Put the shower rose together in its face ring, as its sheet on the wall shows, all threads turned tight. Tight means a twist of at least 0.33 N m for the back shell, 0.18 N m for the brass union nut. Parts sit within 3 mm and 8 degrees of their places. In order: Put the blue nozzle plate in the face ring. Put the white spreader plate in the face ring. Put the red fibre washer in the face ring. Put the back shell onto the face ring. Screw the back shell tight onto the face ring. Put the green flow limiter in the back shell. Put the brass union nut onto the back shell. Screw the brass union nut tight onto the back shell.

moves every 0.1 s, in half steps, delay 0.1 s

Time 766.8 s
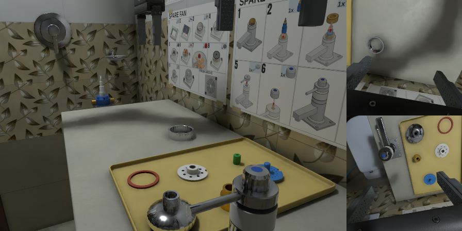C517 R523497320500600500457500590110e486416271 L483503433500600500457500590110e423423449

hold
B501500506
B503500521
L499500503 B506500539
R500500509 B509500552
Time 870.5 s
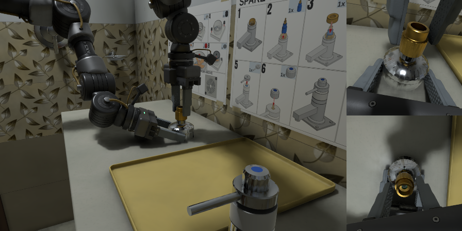C517 R505549412500600500560500420041e494451357 L505563412592537516517500401071e425483443

R500500500500386500500e500500500
R499500498500384500500e500500500
R500500500500384500500e500498500
R500500500500384500500e500498500
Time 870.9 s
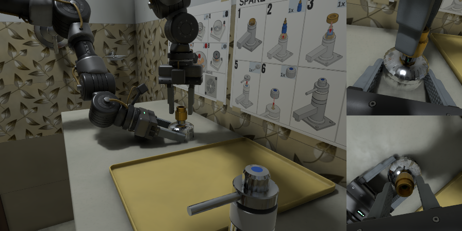C517 R505549412500600500600500499041e494450357 L505563412592537516517500401071e425483443

R500500500500384500500e503502497
R500500500500384500500e500502500
R500500500500384500500e500500500
R498500501500384500500
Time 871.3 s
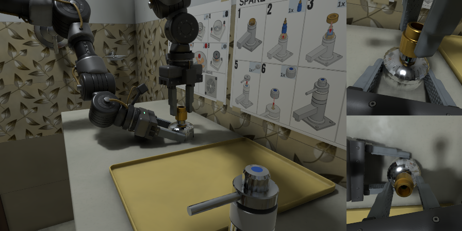C517 R505549412500600500577500564041e494451357 L505563412592537516517500401071e425483443

R500498500500384500500
R500498500498394501500
R500498500498432501500
hold
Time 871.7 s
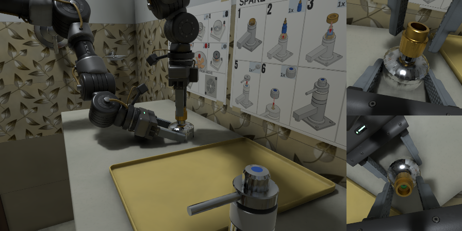C517 R505549412500600499511501599041e492447358 L505563412592537516517500401071e425483443

hold
hold
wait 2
R501502497
hold
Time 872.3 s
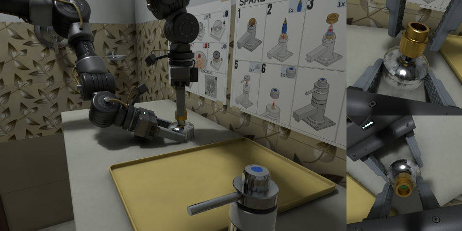C517 R505549412500600499507501600041e491447359 L505563412592537516517500401071e425483443

hold
hold
R500500500500500500460
hold
hold
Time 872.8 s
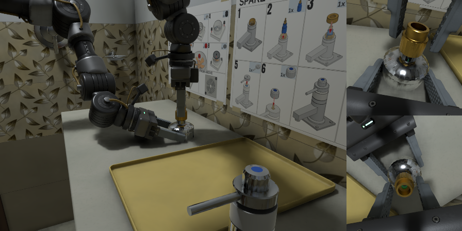C517 R505549412500600499507501600037e492447359 L505563412592537516517500401071e425483443

hold
R500500500500510500500
R500500500500548500500
R500500500500590500500
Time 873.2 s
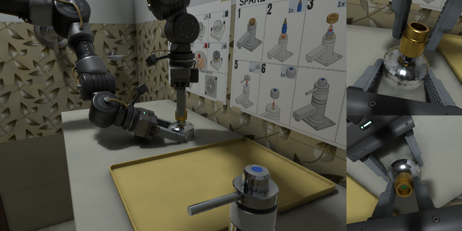C517 R505549412500600499512501599032e492447359 L505563412592537516517500401071e425483443

R500500500502612499500
R498500501502614499500
R498500501500614500500
R500500500500616500500
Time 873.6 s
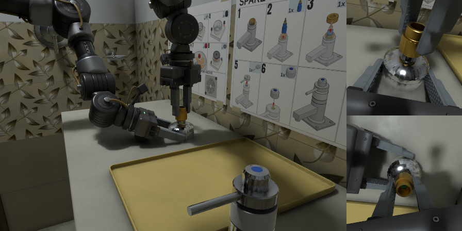C517 R505549412500600500583500555032e495453357 L505563412592537516517500401071e425483443

R500500500500616500500
R500500500500614500500
R500500500502614499500
R500500500502616499500e504512494
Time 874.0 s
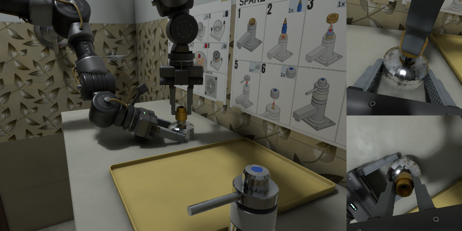C517 R505549412500600499599500488032e496457356 L505563412592537516517500401071e425483443

R500500500500616500500e500496500
R500500500500614500500
R500500500500614500500e500500500
R500500500500616500500e498502501
